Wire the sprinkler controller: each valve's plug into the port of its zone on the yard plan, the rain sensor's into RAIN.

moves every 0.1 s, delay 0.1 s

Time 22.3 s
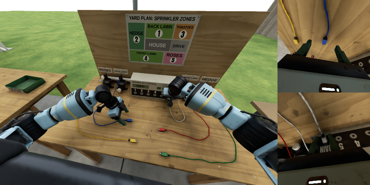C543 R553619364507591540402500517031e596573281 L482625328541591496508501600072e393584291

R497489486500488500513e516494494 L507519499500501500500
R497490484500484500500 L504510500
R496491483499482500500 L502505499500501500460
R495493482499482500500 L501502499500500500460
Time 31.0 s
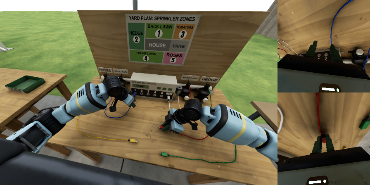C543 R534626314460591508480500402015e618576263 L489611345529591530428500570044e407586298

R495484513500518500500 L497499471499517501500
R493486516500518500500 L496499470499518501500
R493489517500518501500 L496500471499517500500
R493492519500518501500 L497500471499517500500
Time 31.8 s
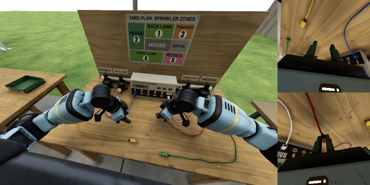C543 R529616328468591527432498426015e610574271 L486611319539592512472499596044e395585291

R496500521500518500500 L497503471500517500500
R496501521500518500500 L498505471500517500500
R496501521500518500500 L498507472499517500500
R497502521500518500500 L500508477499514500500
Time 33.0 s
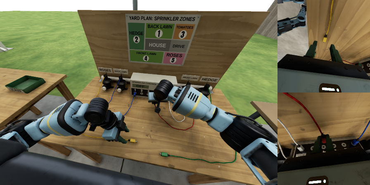C543 R527619356496591540400496500015e587576283 L485617298540592494514500599044e391587287

R503505517500511500500
R502502512501506500500
R501500506
hold
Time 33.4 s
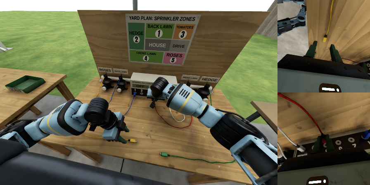C543 R528621364502592540402495517015e580575286 L485617299540592494514500599044e391587287

R500500500
hold
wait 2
R501500503
R502501506
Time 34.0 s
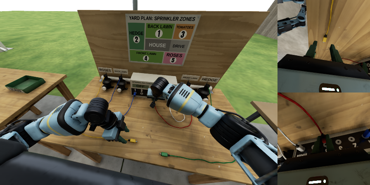C543 R528621364502591541402495517015e580575286 L485617299540592494514500599044e391587287

R501500506
R501500506
R501500506
R501500506
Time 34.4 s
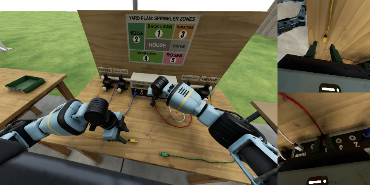C543 R528622367502591541402495517015e578575286 L485617299540592494514500599044e391587287

R501500506
R501500507
R502500510
R503500513
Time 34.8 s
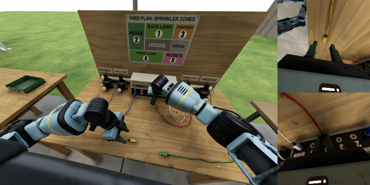C543 R529622369502592540402495517015e576574288 L485617299540592494514500599044e390587287

R503501514
R503501514
hold
hold
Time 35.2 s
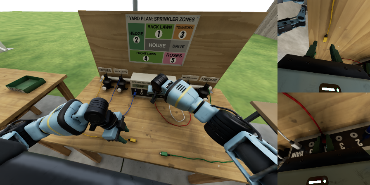C543 R529622372502592539402495517015e574573289 L485616299540592495514500599044e391587288

hold
R502501505
R500501498
R500501497
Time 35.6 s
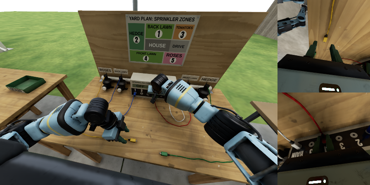C543 R529621371502592539402495517015e575573288 L485616299540592494514500599044e391587287

hold
L500500499
hold
R500500497499500500516 L501502500
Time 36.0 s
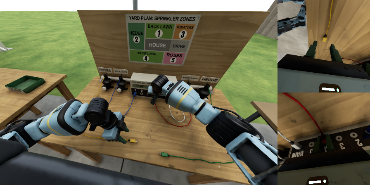C543 R529621370502591541402495517015e576574287 L485617299540592494514500599044e391587287

L504509500
R500499498 L508517500
R500495495e506496501 L511524499500501501500
R500490489500499500500 L512527499
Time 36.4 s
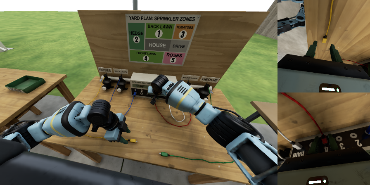C543 R529621370502591540402495517031e576574287 L487621299540592494514500599044e392589286

R501487480500495499500 L511524499500501500500
R501486473500489500513 L508518499
R502488469500485500500 L504511499
R503491468499483499500 L502505500500500500460
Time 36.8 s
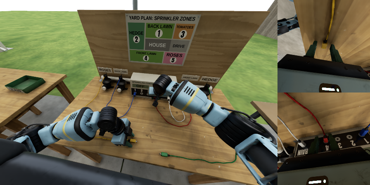C543 R529616361499591541400495508039e585574285 L492631298539592493516501599044e396594285

R503493468499482499500 L501501500500500500460
R503494468500483500500 L500500500500500500463
R503496471500485500500e524498488
R503497476499487499500
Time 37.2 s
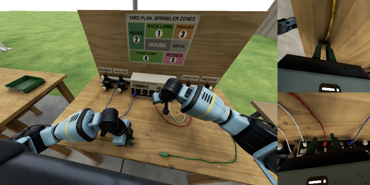C543 R531612347489591540402496482044e597575279 L492632298539592493516501599015e397594285

R502498484499491500500
R501500491499495500500
R501500496500498500500
R500500499
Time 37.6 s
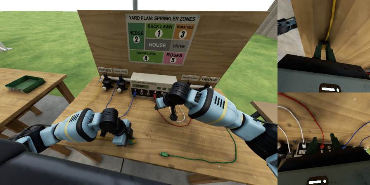C543 R532611339484591538405497468044e604574276 L492632298539592493516501599015e397594285

hold
hold
R501499494500497500500 L501492501499494499500
R502499486500493500500 L504484503499488499500
